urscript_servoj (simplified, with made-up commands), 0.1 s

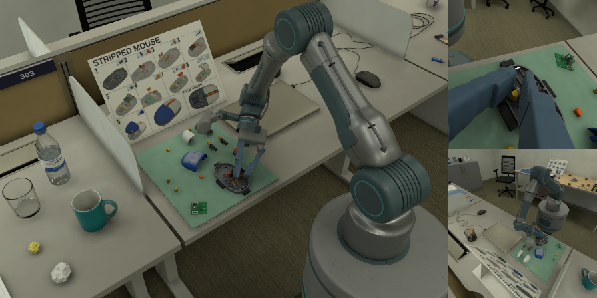R joints 5 50 104 37 78 8, 426 112 38, -56 64 -52, 68 71 14, 10. Torso joints 84. Base. Camera -283 645 981, 60 -41 -69, -58 -81 -3
servoj([0.0886, 0.8726, 1.8207, 0.6481, 1.3608, 0.1394])
rq_move(226)
set_torso([0.084])
set_base([0.000, 0.000, 0.0000])

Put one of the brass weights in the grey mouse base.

servoj([0.0895, 0.8760, 1.8164, 0.6456, 1.3667, 0.1383])
rq_move(214)
set_base([0.000, 0.000, 0.0001])
